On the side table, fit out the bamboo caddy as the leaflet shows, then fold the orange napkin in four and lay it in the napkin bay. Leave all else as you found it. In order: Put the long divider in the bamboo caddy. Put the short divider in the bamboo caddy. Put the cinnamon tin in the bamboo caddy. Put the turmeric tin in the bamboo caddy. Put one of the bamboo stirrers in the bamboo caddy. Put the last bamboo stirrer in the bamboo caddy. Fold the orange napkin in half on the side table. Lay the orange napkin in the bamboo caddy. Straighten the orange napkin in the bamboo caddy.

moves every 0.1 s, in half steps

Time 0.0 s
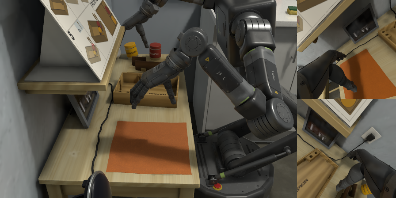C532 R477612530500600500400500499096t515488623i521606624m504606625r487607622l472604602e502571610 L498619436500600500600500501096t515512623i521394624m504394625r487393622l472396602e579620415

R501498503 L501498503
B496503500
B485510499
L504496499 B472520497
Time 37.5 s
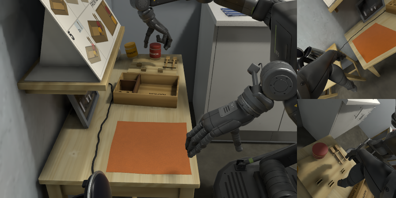C532 R502628568486599497597514521080t515500625i524594625m506594626r490541565l479539559e556569586 L534619384500600500600500497096t515512623i521394624m504394625r487393622l472396602e614620359

R503502550504458496500e507490508
R503504552504458494500
R503504552504458494500
R501504550504456494500
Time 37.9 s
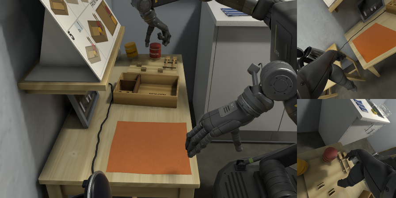C532 R503629579491600496586510551080t515500625i524594625m506594626r490541565l479539559e558567588 L534619384500600500600500497096t515512623i521394624m504394625r487393622l472396602e614620359

R501502550504456494500
R501502550504458494500
R501502548504458494500
R501504550506458494500
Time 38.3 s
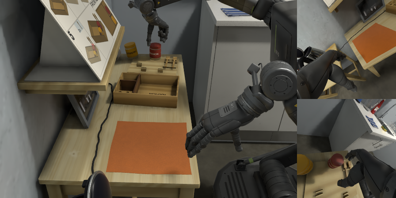C532 R503630588496600497568505573080t515500625i524594625m506594626r490541565l479539559e560567591 L534619384500600500600500497096t515512623i521394624m504394625r487393622l472396602e614620359

R501504550506458494500
R501502546504460496500
R500502538502466496500
R500500526502476498500
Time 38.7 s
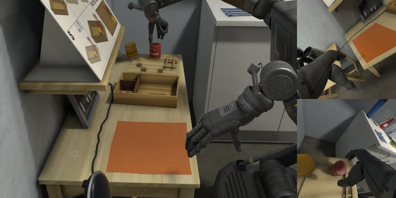C532 R503631596500600499548501588080t515500625i524594625m506594626r490541565l479539559e564566595 L535619384500600500600500497096t515512623i521394624m504394625r487393622l472396602e614620359

R501500516502486498500
hold
hold
hold
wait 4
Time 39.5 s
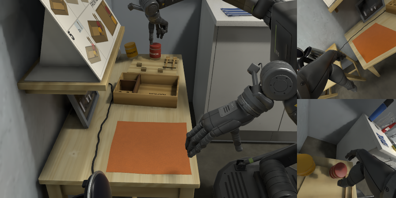C532 R503631597500600500545500589080t515500625i524594625m506594626r490541565l479539559e565566596 L534619384500600500600500497096t515512623i521394624m504394625r487393622l472396602e614620359

R500516500t500504500i500496501m500495500
R498532500t500507500i500493501m500493500
R500544500t500511500i500488500m500488500
R500540500t500511500i500489500m500488500
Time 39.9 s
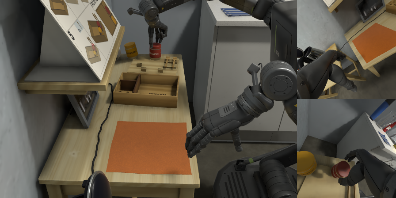C532 R502637597500600500545500589061t515508625i524584626m506584626r490541565l479539559e564568596 L534619384500600500600500497096t515512623i521394624m504394625r487393622l472396602e614620359

R502526500t500511500i500490500m500488500
Rt500510500i500488500m500488500
Rt500500499i499499500m500499500
Rt500507499i499499499m500498498r500500499l500500499
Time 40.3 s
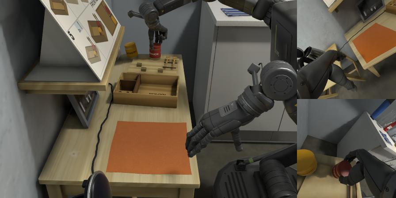C532 R502639597500600500545500589053t515511624i524579626m506579626r490541565l479539559e563570596 L535619384500600500600500497096t515512623i521394624m504394625r487393622l472396602e614620359

Rt501513499i499497499m500496498r500500497l500500497
Rt501515499i499494499m500494498l501500497
Rt501515498i499492499m500491498r500500497
Ri499491499r500500497l501501498
Rl500500498
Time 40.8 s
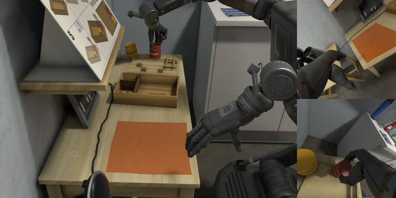C532 R502639597500600500545500589051t515513624i524579625m506579625r490541561l479540555e563570596 L534619384500600500600500497096t515512623i521394624m504394625r487393622l472396602e614620359

Rr500500497l500500498
Ri499492499l500500498
R502500498r500501497l500501498
hold
hold
Rr500501499l500501498
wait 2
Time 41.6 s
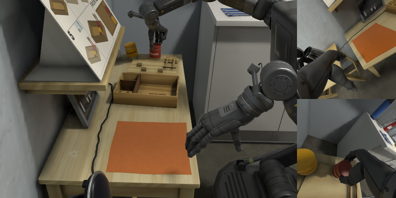C532 R502639597500600500545500589051t515513624i524579625m506579625r490542557l478542551e563570596 L534619384500600500600500497096t515512623i521394624m504394625r487393622l472396602e614620359

R502478500r499501499
R500452498
R499422490500492502500
R497412478500484500500e508452493
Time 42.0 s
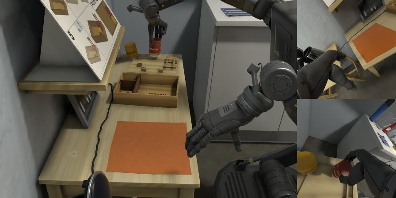C532 R502632596500600500544500590051t515513624i524578625m506579625r489543556l478542551e564567596 L534619384500600500600500497096t515512623i521394624m504394625r487393622l472396602e614620359

R493434459500470500500
R489468447500462500500
R486492441500458500500
R486496441500458500500
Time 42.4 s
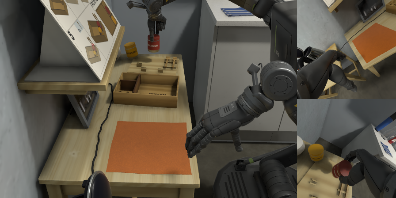C532 R499624586500600500519500598051t515513624i524578625m506579625r489543556l478542551e565561594 L534619384500600500600500497096t515512623i521394624m504394625r487393622l472396602e614620359

R486496441500456500500
R488496439500456500500
R488496439500456502500
R488498439500456502500
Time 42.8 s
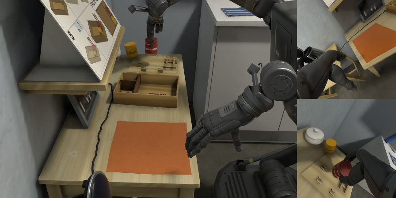C532 R497624574500600500490500600051t515513624i524578625m506579625r489543556l478542551e564559592 L534619384500600500600500497096t515512623i521394624m504394625r487393622l472396602e614620359

R488498441500456500500
R488498441498456500500
R488496441498456500500
R488496441498456500500
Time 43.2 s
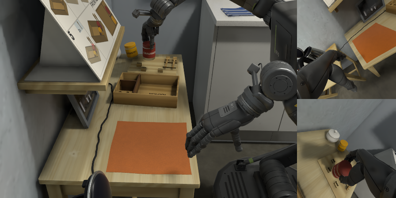C532 R494624562500600500462500592051t515513624i524578625m506579625r489543556l478542551e563558590 L534619384500600500600500497096t515512623i521394624m504394625r487393622l472396602e614620359

R488496441500458500500
R488498441500458502500e491494483
R488498441500456502500e493494486
R488496441500456500500e495494488
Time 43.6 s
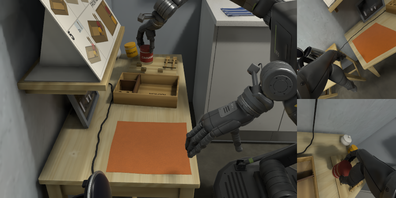C532 R491624551500600500437500578051t515513624i524578625m506579625r489543556l478542551e561557587 L534619384500600500600500497096t515512623i521394624m504394625r487393622l472396602e614620359

R486496441500456500500e491496483
R484496441498458502500e491500485
R484498441498458502500
R480500439498456500500t500515498m500492499
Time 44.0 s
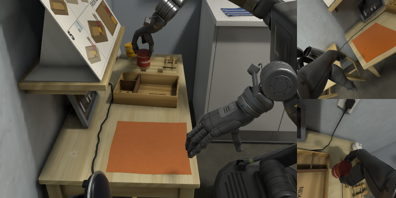C532 R488624539500600500418500557051t515513624i524578625m506579625r489543556l478542551e559557584 L534619384500600500600500497096t515512623i521394624m504394625r487393622l472396602e614620359

R476496438500456500500
R472498438500456500500
R470500436500456502500
R466500436498456502500
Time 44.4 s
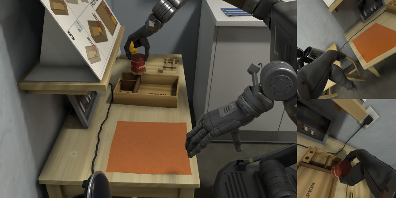C532 R482624526500600500405500531051t515513624i524578625m506579626r489543556l478542551e556559580 L534619384500600500600500497096t515512623i521394624m504394625r487393622l472396602e614620359

R466500434498456502500
R464500436500458500500
R464500436500458500500
R466500440500460502500
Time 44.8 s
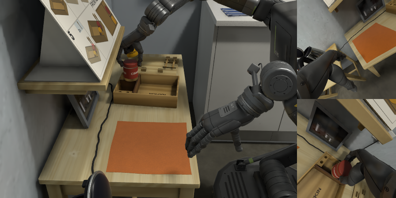C532 R476625515501600500400500506051t515513624i524578625m506579626r489543556l478542551e552563573 L534619384500600500600500497096t515512623i521394624m504394625r487393622l472396602e614620359

R473498452498466502500
R480498465498476502500
R491498483498488500500
hold
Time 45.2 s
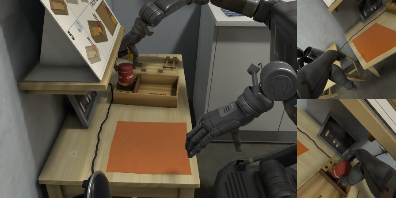C532 R471625507500600500401500488051t515513624i524578625m506579626r489543556l478542551e549566569 L534619384500600500600500497096t515512623i521394624m504394625r487393622l472396602e614620359

R502496500500498502500
hold
hold
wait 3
R502496504
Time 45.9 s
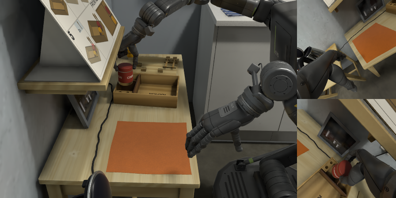C532 R471625507499600500401499488051t515513624i524578625m506579626r489543556l478542551e549566569 L534619384500600500600500497096t515512623i521394624m504394625r487393622l472396602e614620359

hold
hold
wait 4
R506508500502500498500
R506520498504500498500
